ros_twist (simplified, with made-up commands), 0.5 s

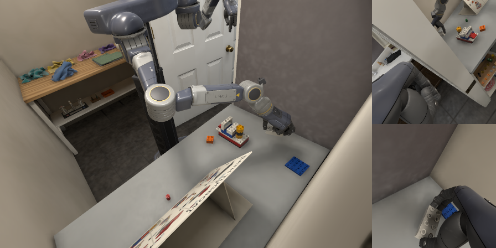R 640 -105 101, -2 19 -98, 99 12 1, 57, tips 15 10 124, 23 82 125, 5 82 125, -10 42 56, -22 41 51. L 282 301 349, 1 0 -100, -77 64 0, 0, tips 21 -44 80, 17 -48 125, 6 -43 75, -10 -41 66, -23 -38 59. Base. Camera 649 -700 651, -45 58 -67, 85 51 -13

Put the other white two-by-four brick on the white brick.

right_twist: {linear: {x: -0.123, y: -0.018, z: 0.054}, angular: {x: -0.01, y: 0.02, z: 0.71}}
right_gripper: {position: 0.042}
right_thumb: {thumb_x: 0.000, thumb_y: 0.000, thumb_z: 0.000}
right_index: {index_x: 0.000, index_y: 0.000, index_z: 0.000}
right_middle: {middle_x: 0.000, middle_y: 0.000, middle_z: 0.000}
right_ring: {ring_x: 0.000, ring_y: 0.000, ring_z: 0.000}
right_little: {little_x: 0.000, little_y: 0.000, little_z: 0.000}
left_twist: {linear: {x: 0.000, y: 0.000, z: 0.000}, angular: {x: 0.00, y: 0.00, z: 0.00}}
left_gripper: {position: 0.000}
left_thumb: {thumb_x: 0.000, thumb_y: 0.000, thumb_z: 0.000}
left_index: {index_x: 0.000, index_y: 0.000, index_z: 0.000}
left_middle: {middle_x: 0.000, middle_y: 0.000, middle_z: 0.000}
left_ring: {ring_x: 0.000, ring_y: 0.000, ring_z: 0.000}
left_little: {little_x: 0.000, little_y: 0.000, little_z: 0.000}
cmd_vel: {linear: {x: 0.000, y: 0.000}, angular: {z: 0.000}}
